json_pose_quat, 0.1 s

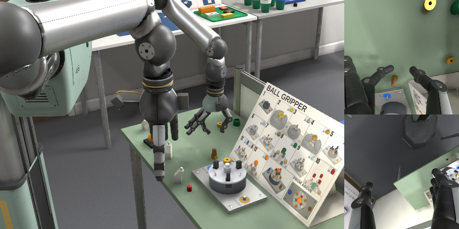R 360 -301 396, 0 0 -100, 0 100 0, 126, tips 0 -75 145, 23 74 147, 0 74 147, -23 74 147. L 493 362 71, -1 -1 -100, 98 18 -1, 34, tips 0 27 145, 23 -102 130, 0 -25 147, -23 -102 129. Base. Camera 441 -1092 897, -6 88 -46, 100 5 -4
{"right": {"position": [0.360, -0.301, 0.396], "rotation": [0.000, 0.000, -1.000, 0.000], "gripper": 0.126, "thumb": [0.000, -0.075, 0.145], "index": [0.023, 0.074, 0.147], "middle": [0.000, 0.074, 0.147], "ring": [-0.023, 0.074, 0.147]}, "left": {"position": [0.493, 0.362, 0.071], "rotation": [0.000, 0.641, 0.767, -0.005], "gripper": 0.034, "thumb": [0.000, 0.027, 0.145], "index": [0.023, -0.102, 0.130], "middle": [0.000, -0.025, 0.147], "ring": [-0.023, -0.102, 0.129]}, "base": [0.000, 0.000, 0.000]}

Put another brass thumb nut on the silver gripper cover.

{"right": {"position": [0.361, -0.301, 0.396], "rotation": [0.001, 0.000, -1.000, 0.000]}, "left": {"position": [0.549, 0.381, 0.069], "rotation": [-0.002, 0.611, 0.792, -0.002], "thumb": [0.000, 0.027, 0.144], "middle": [0.000, -0.025, 0.146]}}
